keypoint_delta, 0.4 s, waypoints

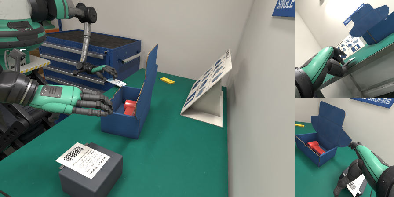R -156 285 397, 25 90 37, 95 -31 11, 96, tips 15 -35 107, 21 128 108, 4 129 109, -12 129 105, -30 124 84. L -181 418 955, 75 60 -27, -56 80 21, 23, tips 16 -38 121, 21 -94 127, 4 -57 125, -12 -76 122, -27 -78 109. Base. Camera 1244, 4 48 88, 100 -9 0

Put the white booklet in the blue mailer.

R500500500t500499499m500501500l500500500 L555438450503498504493515508t501494498i500504500m500505498r500502500l500503500 B500500500
